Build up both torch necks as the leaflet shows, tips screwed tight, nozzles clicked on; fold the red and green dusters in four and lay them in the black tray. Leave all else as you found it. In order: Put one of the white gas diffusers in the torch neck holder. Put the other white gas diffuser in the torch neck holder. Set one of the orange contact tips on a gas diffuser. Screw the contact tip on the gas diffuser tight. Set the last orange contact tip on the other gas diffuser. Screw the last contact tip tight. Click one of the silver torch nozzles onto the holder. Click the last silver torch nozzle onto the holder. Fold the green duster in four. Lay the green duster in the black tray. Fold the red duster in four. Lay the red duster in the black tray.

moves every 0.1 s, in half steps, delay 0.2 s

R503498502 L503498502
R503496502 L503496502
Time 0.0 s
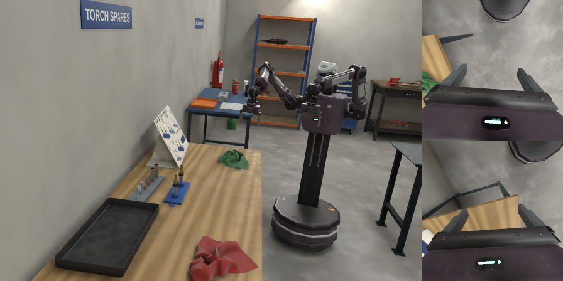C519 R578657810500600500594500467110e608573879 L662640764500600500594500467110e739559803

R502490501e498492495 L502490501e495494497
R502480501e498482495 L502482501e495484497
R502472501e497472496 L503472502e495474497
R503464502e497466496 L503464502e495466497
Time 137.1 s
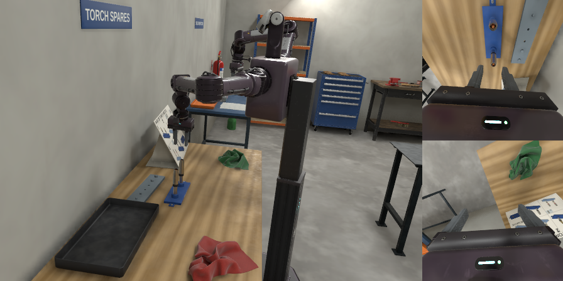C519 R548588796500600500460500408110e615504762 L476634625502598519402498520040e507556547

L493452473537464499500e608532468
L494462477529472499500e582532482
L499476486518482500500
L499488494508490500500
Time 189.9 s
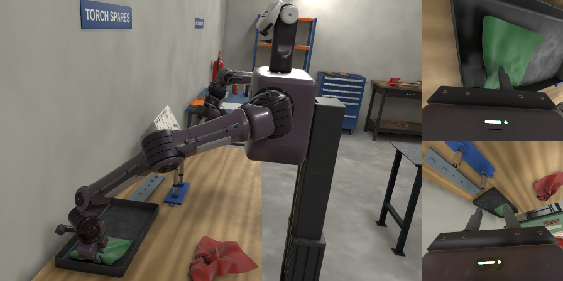C519 R494620617464585462573500431046e594558652 L421692495506591542513458590025e477579453

L500490488
L499482478
L499472466
L505454462
L515428463
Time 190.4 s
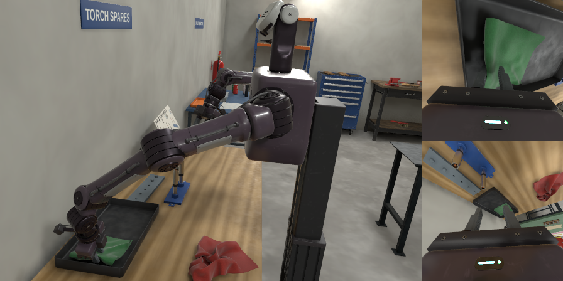C519 R494620617464585461573500431046e594558652 L420691493506591542513458590025e477578451

L527410469
L539404473
L545410478496490496500
L547424480490472492500
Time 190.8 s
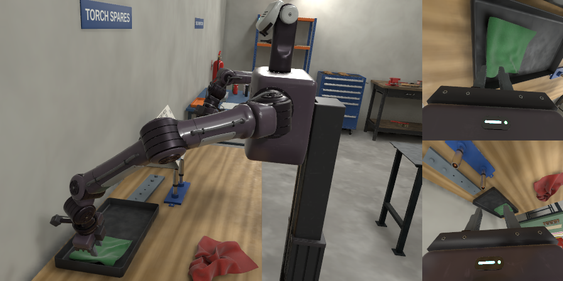C519 R493620617464585461573500431046e594558652 L423676485506591542513458590025e479566438

L549436482487458485500
L551444484483450483500
L553444484481446483500
L557444484481446481500
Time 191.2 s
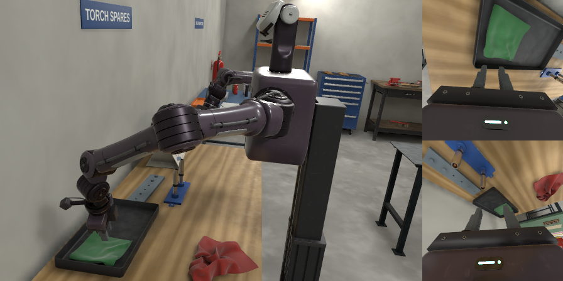C519 R494620617464585461573500431046e594558652 L433659481503593537494463593025e488555424

L561446482483446481500
L561446480483446483500
L559446476481446483500
L557448472481446481500e514480493
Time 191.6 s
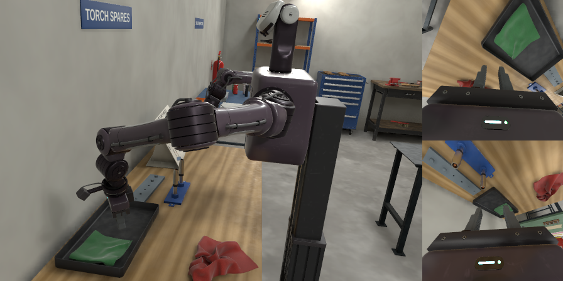C519 R494620617464585462573500431046e593558652 L444647477502597525453479586025e496551416

L553454474489446484506e522486487
L545462480502446488500
L537468481512446492514
L531470481518446495500
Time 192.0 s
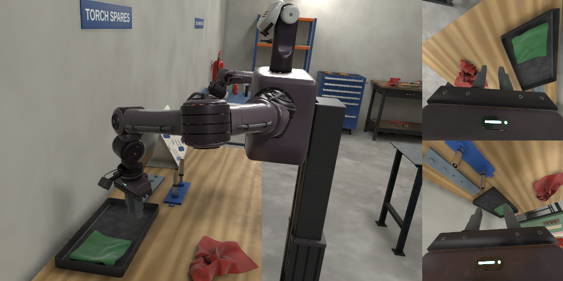C519 R494620617464585462573500431046e593558652 L456636472506599514420496560025e503548411

L529472481522448497517
L527474483524448499500
L525474483524446499500
L525474481522446497500
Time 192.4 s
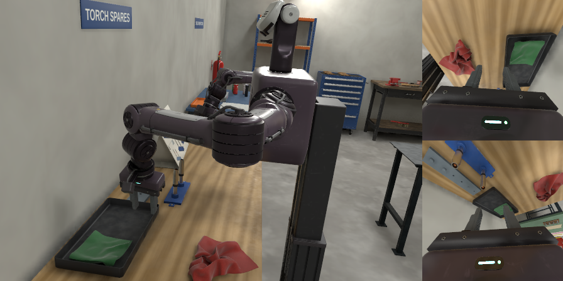C519 R494620617464585462573500431046e593557652 L464629467500595531402494517046e525555400

L525474479522446497500
L523474477522448499500e594546497
L519478479518456499500e582546505
L515484485514468499500
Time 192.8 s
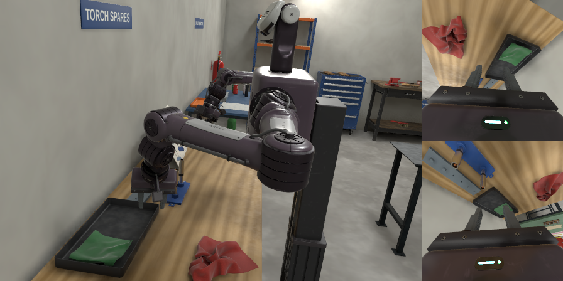C519 R494620617464585462573500431046e593557652 L468624464487590542402496480046e541561397

L508490492508482498500
hold
L502500500500498500500
L502500498
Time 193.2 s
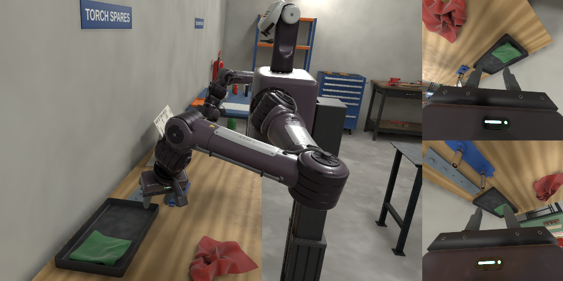C519 R494620617464585462573500431046e593558652 L471620460476585547411500455046e555568398

hold
B497501500
B488504500
B476508500
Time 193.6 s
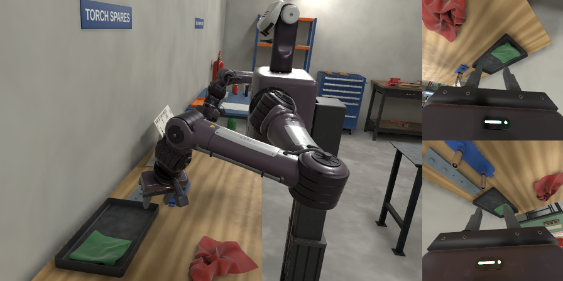C519 R494620617464585462573500431046e593558652 L471620460476585547411500455046e556568398

B464512500
B454516500
B447519500
B443520500
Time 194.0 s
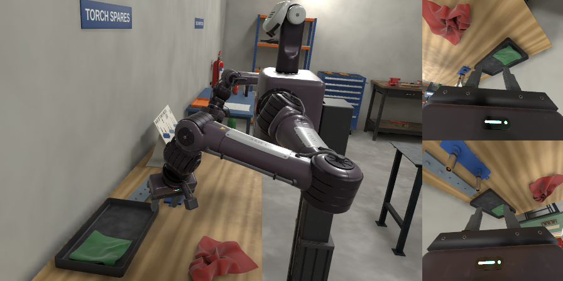C519 R501620613464585461573500431046e603558647 L479620456477585547411500455046e565569394

B442520499
B443520499
B449518500
B456515500
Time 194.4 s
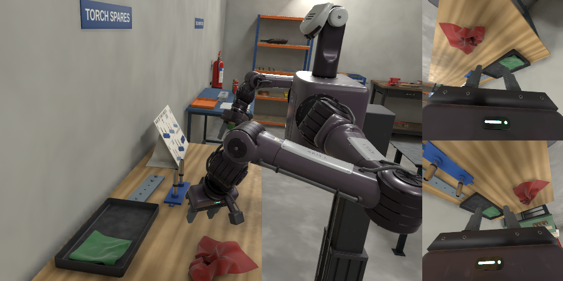C519 R526619600463585462573500431046e625558635 L504620443476585547411500455046e588568382

B466512500
B477508500
B490504500
hold
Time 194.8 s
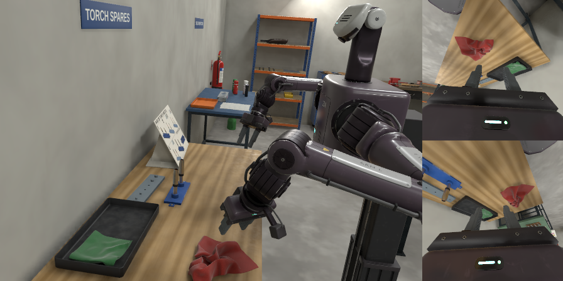C519 R547619589463585462573501431046e646558625 L524620433476585547411500455046e608568371

hold
hold
hold
hold
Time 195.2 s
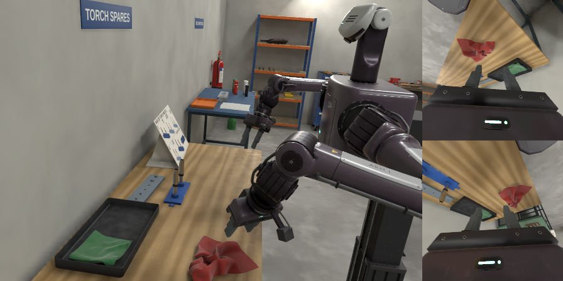C519 R546620589464585462573500431046e646558625 L524620433476585547411500455046e608568371

hold
hold
hold
hold
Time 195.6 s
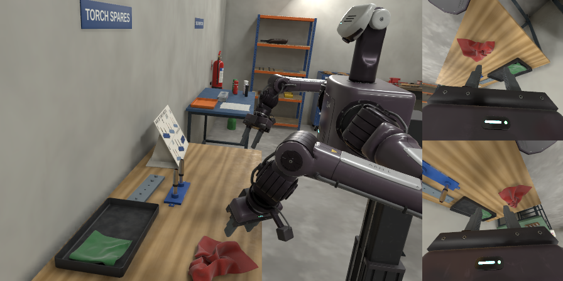C519 R547620589463585462573500431046e646558624 L525620432476585547411500455046e608568371

R496506492504492500500 L508508514498500498500
R493512480510482498497 L515518529494500498497
R485522465518468495500 L522534551488500496500
R476532455524458495500 L528548571484500491500
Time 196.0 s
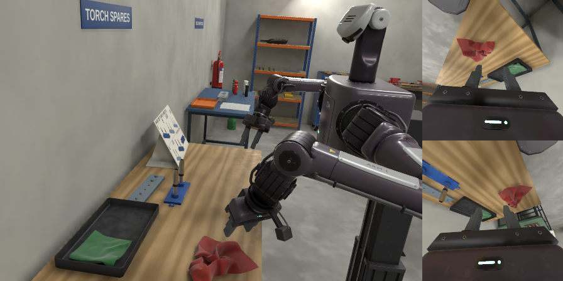C519 R546620589464585462574501433046e645557625 L524621434477585547411500455046e607568371

R468538449526452495500 L529554581482498491500
R468538449528450493500 L529554583482498491500
R472536447528450493500 L533554581484500491500
R472534447528450495500 L535554579484500491500
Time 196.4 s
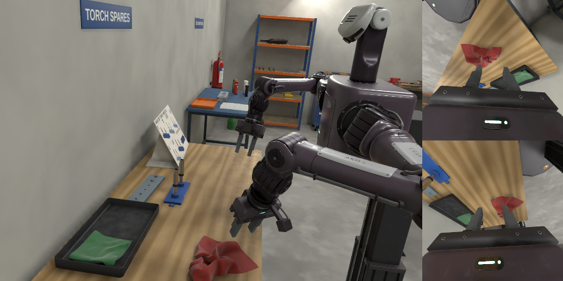C519 R541627580478592468591507458043e623557631 L530631448481591536411500454043e594561370

R472534449528450495500e363492471 L535552579482500491500
R472534449528450495500e363476455 L533552581482500491500
R470534451528450495500e364462435 L533552583482498491500
R470536451526450495500e373452421 L533552583482498489500
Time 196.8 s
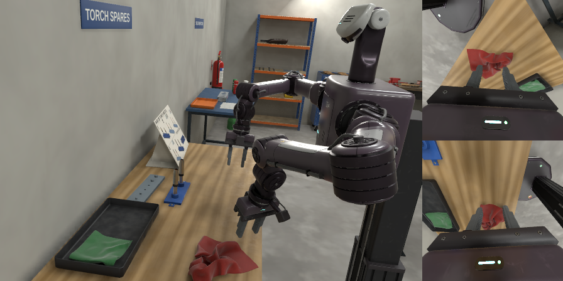C519 R534635568493598483600506498043e593557628 L536643466488596524411500454043e560553381

R468536449516448499500e399460422 L533552581484500489500
R468536445506446500500 L535554579484500491500
R468536443500444500500 L535560573484500491500
R468538443498442500500 L530570565486500494500
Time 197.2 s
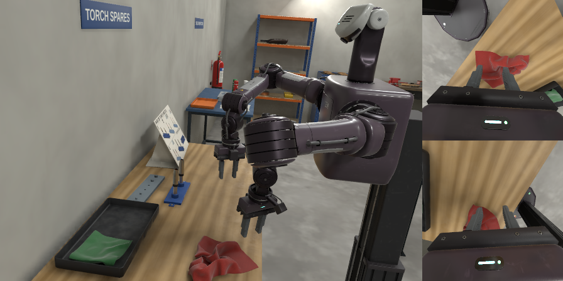C519 R525645556500600500591500542043e563549610 L543657486496600509412500453043e528557420

R466540441498442502500 L517584543492500496500
R464540441500442502500 L507590518
R466540439500444502500 L504572502
R468540439500444502500 L502548494
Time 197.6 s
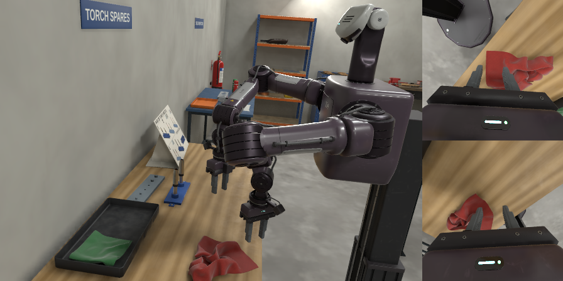C519 R518653545500600500568500573043e554551600 L548671498500600500412500453043e525567437

R472546449500446502500 L502522496e502506506
R477558461500454500500 Le500496506
R485576475500474500500 L500498502
R494588488
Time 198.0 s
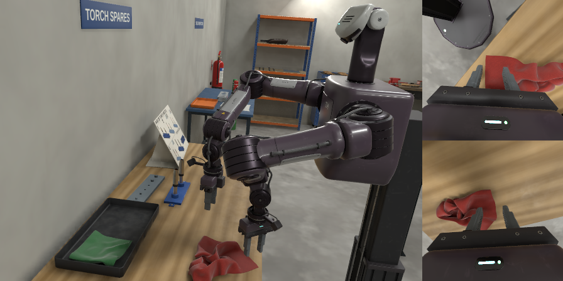C519 R509664532500600500528500596043e545557583 L549683498500600500412500453043e526574440

R500572496498500502500
R502548498
R502522502500500502500
hold
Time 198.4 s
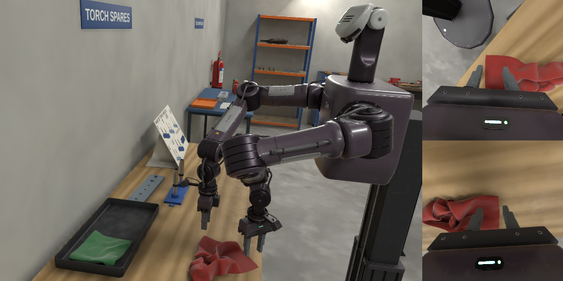C519 R508680529501600500520500598043e543566577 L548683498500600500412500453043e526574439

hold
hold
hold
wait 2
R502498502
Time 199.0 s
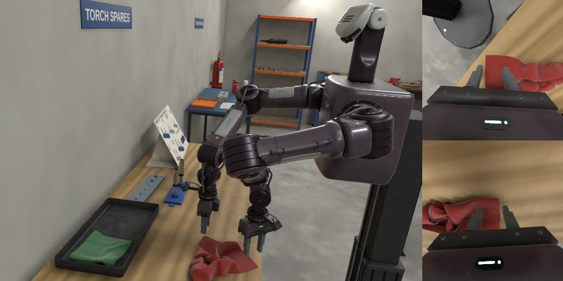C519 R508683529500600500520500598043e543568577 L548683498500600500412500453043e526574439

hold
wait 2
R504516500500500500497 L502516498498502500497
R506534500 L504534498
R506544498 L504544500500502500500
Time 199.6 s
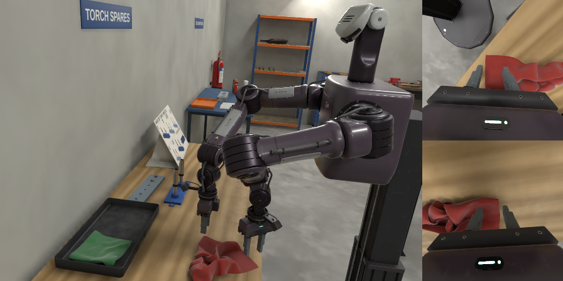C519 R508683530500600500520500598043e544569577 L548683498500600500412500453043e526575440

R506542496 L504544500500504502500
R506536498 L504538498
R504528500 L502528500
R502520500 L502520500
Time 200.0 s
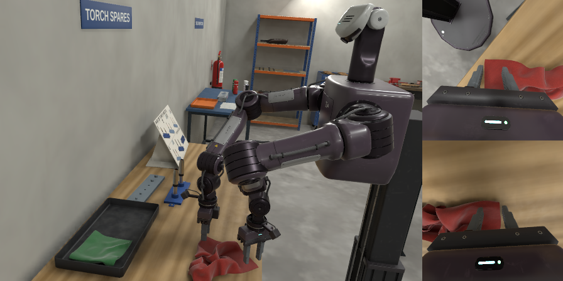C519 R509692529500600500520500598040e544575573 L549693498500600499411499455040e527581442

R502514500 L502514500
R502506500
hold
hold
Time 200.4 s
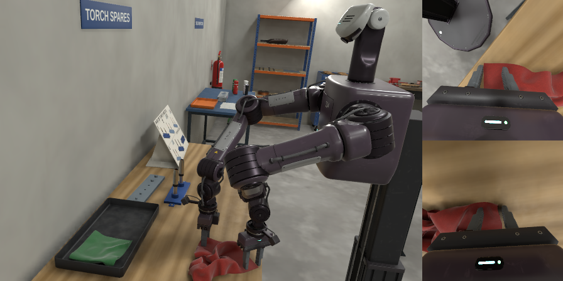C519 R509696529500600500520500598040e544577572 L549696498499600499411499455040e528582442

R502504500500500500460 L502508500500500500490
L502508500500500500490
L502508500500498500490
hold
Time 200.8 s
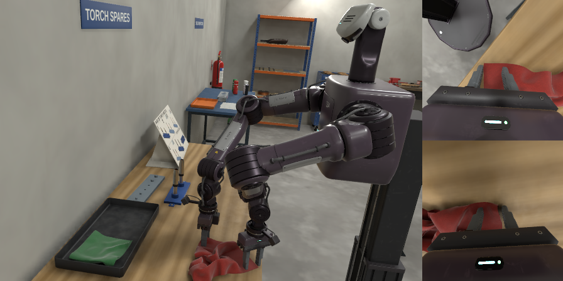C519 R509696529500600499520501598040e544577573 L549696498500600499410499455040e528582442

L502508498500500500490
L502508498500500500490
L502508498500500500490
L502508498500500500490
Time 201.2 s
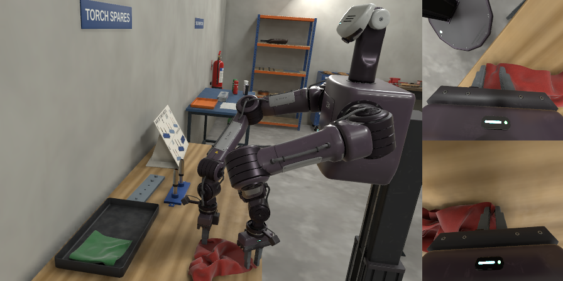C519 R508696529499600499520501598005e544577573 L549696498500600500411500455028e528582442

L502508496500500500491
L502508496500500500494
L502508496500500500494
L504508498
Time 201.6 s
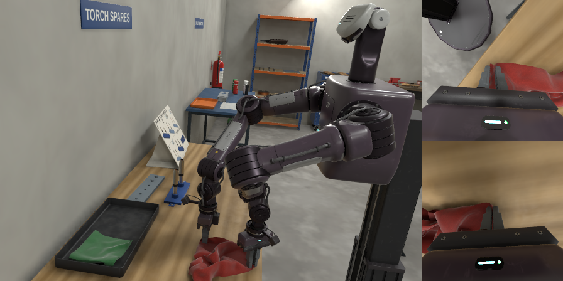C519 R508696529499600499520501598003e544577573 L549696498500600500411500455011e528582442

hold
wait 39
R502484502 L502486498e496488502
R502460504 L500462498
R506426506500508498500 L498430494500504498500
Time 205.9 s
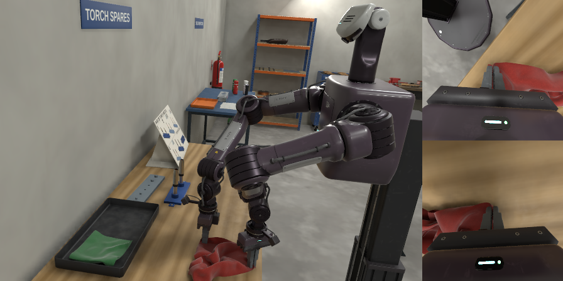C519 R509696529500600500520500598003e544577573 L549696498499600500411499455003e528582442

R516406511502518496500 L502406488500508498500
R523396517502532496500 L505398480500512496500e489428470
R531398519500542494500 L505398474498516496500e493428468
R535400523500546494500 L503398472498518496500e499432460
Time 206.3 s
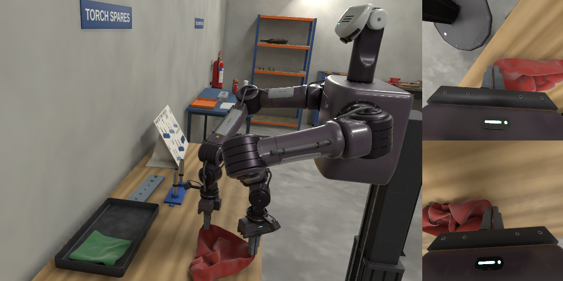C519 R511676532501600500533500594003e545565583 L548677495501600500408501460003e525569436

R539402523502546492500e520454547 L505400470498518494500e506432456
R549406520502546488500 L511406470498520490500
R561408518504546486500e519440529 L515412471500520486500
R571414517505546482500e519420519 L521416471501518482500
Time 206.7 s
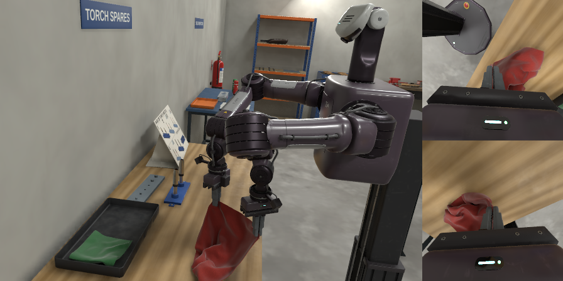C519 R518657536505600499560498580003e549558592 L549657490505600499404504472003e525558429

R576416513505546482500e523420517 L523418471499518482500e521440461
R580420511505546480500e531432519 L529420469499518484500e523432469
R584424511505546480500e533440521 L533424471501518482500e529444465
R594438505509546476500e530448513 L537438477501518478500
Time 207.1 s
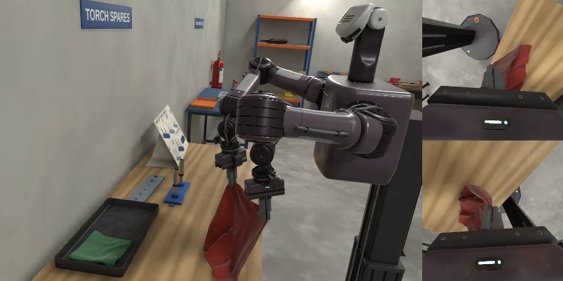C519 R533639539516599499583487555003e554542598 L553639483517599498402516485003e529545419

R604450500513544472500e522468511 L541452481501518474500
R608460494513542470500e518480509 L541462481501516472500
R612466492513540468500e518484511 L543468483503516472500
R612470492513540468500e516502515 L545470484503516472500
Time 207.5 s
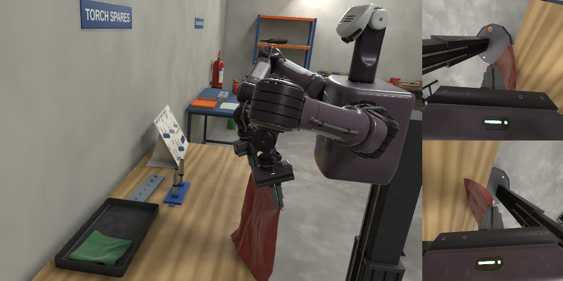C519 R553626539532595497592470524003e562532603 L561626478533594496405533499003e534537412

R606472490513538470500e515514525 L545472486503514474500
R584478493509530476500e515514523 L536478489501512480500
R556484496507520484500 L524484493500508486500
R530492497 L512492496
